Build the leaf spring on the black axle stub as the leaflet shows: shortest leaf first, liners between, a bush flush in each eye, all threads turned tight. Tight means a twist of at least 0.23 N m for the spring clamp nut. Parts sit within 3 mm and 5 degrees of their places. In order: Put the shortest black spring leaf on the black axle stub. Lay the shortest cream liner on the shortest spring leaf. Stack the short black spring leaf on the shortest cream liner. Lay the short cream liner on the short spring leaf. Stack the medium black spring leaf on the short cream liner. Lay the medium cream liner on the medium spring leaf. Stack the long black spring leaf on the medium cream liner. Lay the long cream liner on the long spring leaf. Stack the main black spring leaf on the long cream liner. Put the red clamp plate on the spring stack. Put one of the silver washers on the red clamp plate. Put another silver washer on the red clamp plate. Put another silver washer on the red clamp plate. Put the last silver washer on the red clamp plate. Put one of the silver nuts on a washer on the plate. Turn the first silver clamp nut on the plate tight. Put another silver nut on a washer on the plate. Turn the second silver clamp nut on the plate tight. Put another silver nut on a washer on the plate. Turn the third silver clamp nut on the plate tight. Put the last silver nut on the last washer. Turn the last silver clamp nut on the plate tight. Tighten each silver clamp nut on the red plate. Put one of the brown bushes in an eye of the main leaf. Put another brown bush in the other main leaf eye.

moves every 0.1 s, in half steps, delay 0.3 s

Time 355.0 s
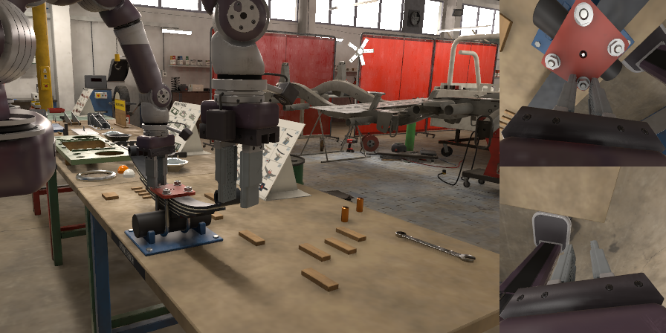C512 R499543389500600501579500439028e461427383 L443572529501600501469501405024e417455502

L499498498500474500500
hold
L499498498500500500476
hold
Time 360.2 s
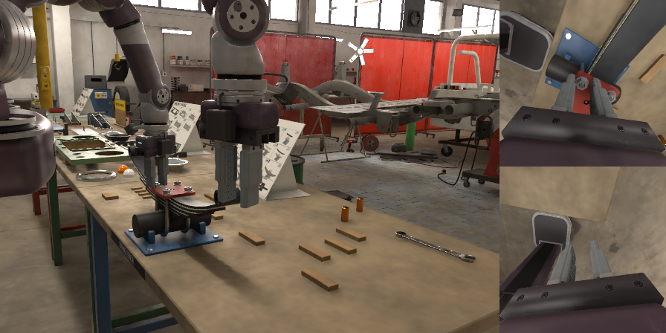C512 R499543389500600501579500439028e461427383 L443571529500600500564499577028e418455502

L534496521500462500500
L535500523500460500500
L534500521500462500500
L530498519500466500500
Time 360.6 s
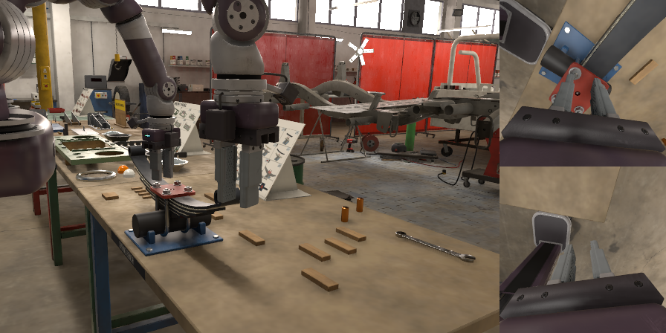C512 R499543389500600501579500439028e461427383 L448568532500600500548499588031e419455502

L522504513502476499500
L511512507502488499500
L501518502
L499516498
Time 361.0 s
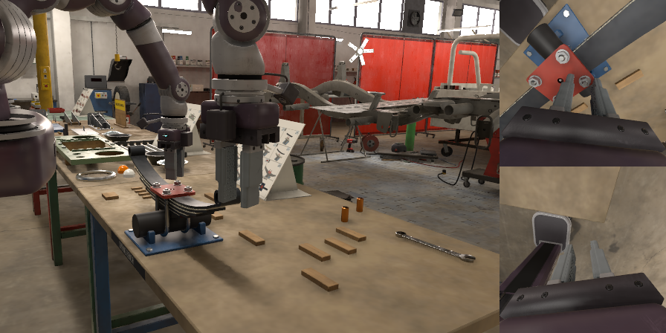C512 R499543389500600501579500439028e461427383 L454568536500600500527500596031e421458504

L499512498
L499506498
hold
hold
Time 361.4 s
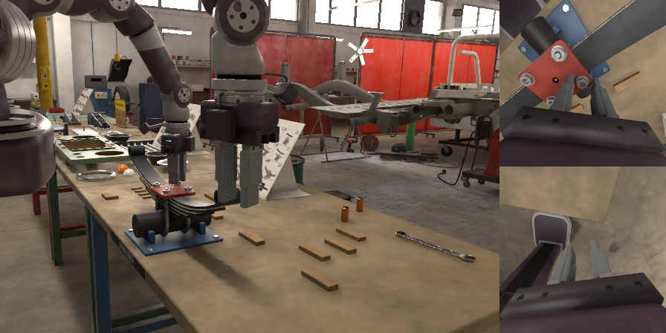C512 R499543389500600501579500439028e461427383 L455572536500600500525499597031e423462505

L497498500500498500469
hold
hold
hold
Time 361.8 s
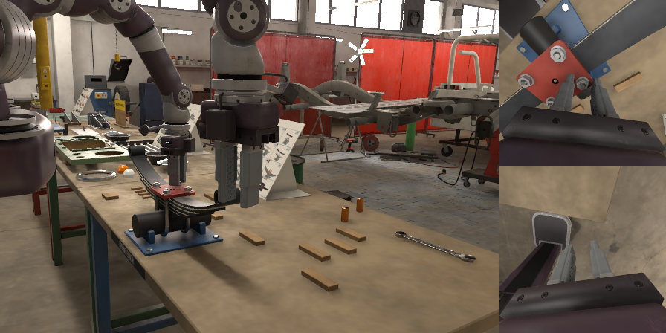C512 R499543389500600501579500439028e461427383 L455572536500600501525499597031e423462505

L500498500500506500500
L500498500500514500500
L500498500502522499500
L500498500502532499500
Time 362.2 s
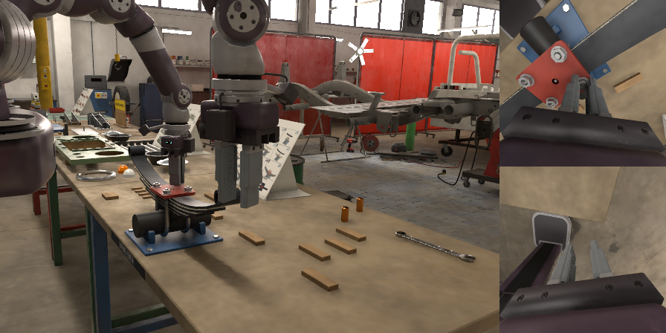C512 R499543389500600501579500439028e461427383 L455572536500600500525500597016e423462505

L498498501500538500500
L498498501500538500500
L498498501500538500500
L498498501502540499500
